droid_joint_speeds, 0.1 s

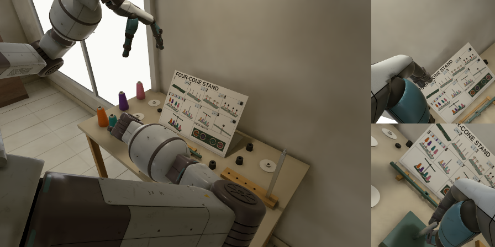R joints 76 20 -97 113 14 -83 77, 550 137 93, 13 -9 -99, 93 35 9, 0, tips 22 44 153, 25 72 155, 9 56 78. L joints 67 51 -22 129 56 -109 45, 599 271 481, 0 0 -100, -100 0 0, 119, tips 21 14 152, 30 -130 154, 6 -130 154. Torso joints 520. Base. Camera 204 -492 789, 49 62 -61, 79 -61 1

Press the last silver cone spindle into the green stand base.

[0.05, 0.01, 0.08, 0.10, 0.08, -0.09, -0.05, 0.96, 0.000, -0.041, -0.002, -0.009, 0.045, -0.002, 0.000, 0.000, 0.011, 0.00, 0.00, 0.00, 0.00, 0.00, 0.00, 0.00, 0.00, 0.000, 0.000, 0.000, 0.000, 0.000, 0.000, 0.000, 0.000, 0.000, 0.000, 0.000, 0.000, 0.00]
